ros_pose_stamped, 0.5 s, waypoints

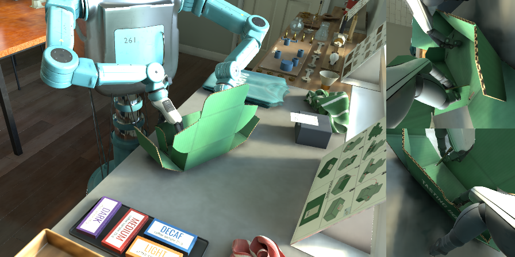R 432 -34 21, -9 -3 -100, 97 21 -10, 94, tips 15 -5 125, 21 99 125, 5 109 124. L 542 100 50, 53 10 -84, -15 99 3, 0, tips 18 -38 124, 21 -50 126, 4 -50 125. Base. Camera 1247 -520 688, -68 49 -55, 54 84 8
right_pose: {position: {x: 0.4321, y: -0.0335, z: 0.0214}, orientation: {x: -0.626, y: -0.778, z: 0.039, w: 0.028}}
right_gripper: {position: 0.0940}
right_thumb: {thumb_x: 0.0151, thumb_y: -0.0052, thumb_z: 0.1246}
right_index: {index_x: 0.0208, index_y: 0.0990, index_z: 0.1252}
right_middle: {middle_x: 0.0046, middle_y: 0.1087, middle_z: 0.1237}
left_pose: {position: {x: 0.5419, y: 0.0995, z: 0.0496}, orientation: {x: -0.067, y: 0.957, z: 0.035, w: 0.280}}
left_gripper: {position: 0.0000}
left_thumb: {thumb_x: 0.0175, thumb_y: -0.0385, thumb_z: 0.1237}
left_index: {index_x: 0.0213, index_y: -0.0505, index_z: 0.1256}
left_middle: {middle_x: 0.0041, middle_y: -0.0501, middle_z: 0.1246}
base: {forward: 0.0000, left: 0.0000, turn_left: 0.000}

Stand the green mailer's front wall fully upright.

right_pose: {position: {x: 0.4307, y: -0.0367, z: 0.0081}, orientation: {x: -0.627, y: -0.775, z: 0.062, w: 0.046}}
right_gripper: {position: 0.0935}
right_thumb: {thumb_x: 0.0152, thumb_y: -0.0051, thumb_z: 0.1247}
right_index: {index_x: 0.0208, index_y: 0.0995, index_z: 0.1250}
right_middle: {middle_x: 0.0037, middle_y: 0.1070, middle_z: 0.1265}
left_pose: {position: {x: 0.5796, y: 0.0981, z: 0.0627}, orientation: {x: -0.068, y: 0.982, z: 0.099, w: 0.145}}
left_thumb: {thumb_x: 0.0214, thumb_y: -0.0603, thumb_z: 0.1137}
left_index: {index_x: 0.0192, index_y: -0.0304, index_z: 0.1156}
left_middle: {middle_x: 0.0046, middle_y: -0.0459, middle_z: 0.1226}
base: {forward: 0.0004, left: -0.0005, turn_left: 0.000}
